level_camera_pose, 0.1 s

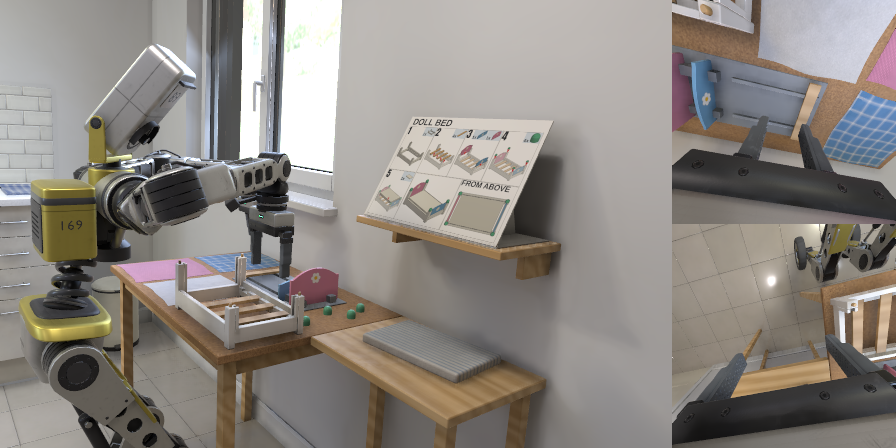R -125 300 1134, 0 100 0, -60 0 80, 110. L -248 365 1787, 14 99 9, -60 1 80, 43. Base. Camera 547, 1 18 98, 100 -6 0
R469575534500600500440500580110 L438591697514599509440501580043 B500500500

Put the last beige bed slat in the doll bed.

L439593709514599510440500580043
